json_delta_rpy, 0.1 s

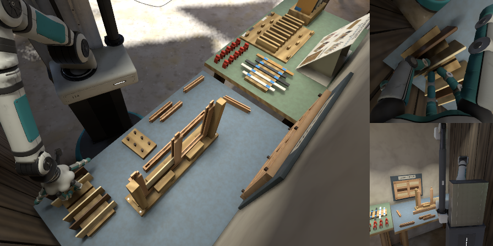R 461 -190 77, 0 0 -100, 93 37 0, 22, tips 0 -17 147, 112 -37 130, 12 17 146, -11 15 147, -109 -35 133. Base. Camera 845 70 934, -46 27 -85, 44 89 5

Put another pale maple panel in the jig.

{"arm": {"position": {"x": 0.5, "y": -0.5, "z": -3.1}, "grip": 0.09, "thumb": {"thumb_x": 0.0, "thumb_y": 1.6, "thumb_z": 0.0}, "middle": {"middle_x": -1.6, "middle_y": -0.9, "middle_z": 0.0}, "ring": {"ring_x": 0.9, "ring_y": -1.2, "ring_z": 0.1}}}
